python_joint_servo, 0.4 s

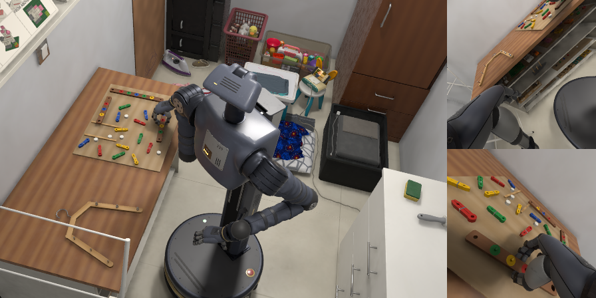R joints -2 -1 123 108 39 -98 -71, -28 -548 23, 0 0 -100, 73 -68 0, 24, tips 16 24 125, 24 63 126, 7 64 125, -10 40 66, -21 39 60. L joints -45 10 -2 140 35 -71 -55, 199 138 35, 0 0 -100, -50 86 0, 96, tips 15 12 123, 21 -106 124, 4 -106 125, -13 -107 122, -28 -104 102. Torso joints 732. Base. Camera 870 747 1622, -49 -46 -74, -77 63 11
right.servo_j([-0.038, -0.022, 2.143, 1.876, 0.682, -1.705, -1.234])
right.gripper.move(0.024)
right.move_thumb(0.016, 0.024, 0.125)
right.move_index(0.024, 0.063, 0.126)
right.move_middle(0.007, 0.064, 0.125)
right.move_ring(-0.010, 0.040, 0.066)
right.move_little(-0.021, 0.039, 0.060)
left.servo_j([-0.792, 0.176, -0.036, 2.437, 0.615, -1.238, -0.958])
left.gripper.move(0.096)
left.move_thumb(0.015, 0.012, 0.123)
left.move_index(0.021, -0.106, 0.124)
left.move_middle(0.004, -0.106, 0.125)
left.move_ring(-0.013, -0.107, 0.122)
left.move_little(-0.028, -0.104, 0.102)
torso.move(0.732)
base.move(0.000, 0.000, 0.000)

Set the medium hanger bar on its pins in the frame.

right.servo_j([-0.041, -0.022, 2.146, 1.894, 0.692, -1.721, -1.221])
right.gripper.move(0.007)
right.move_thumb(0.016, 0.041, 0.120)
right.move_index(0.023, 0.058, 0.124)
right.move_middle(0.006, 0.057, 0.123)
right.move_ring(-0.010, 0.040, 0.063)
right.move_little(-0.020, 0.039, 0.057)
left.servo_j([-0.792, 0.177, -0.036, 2.439, 0.615, -1.239, -0.957])
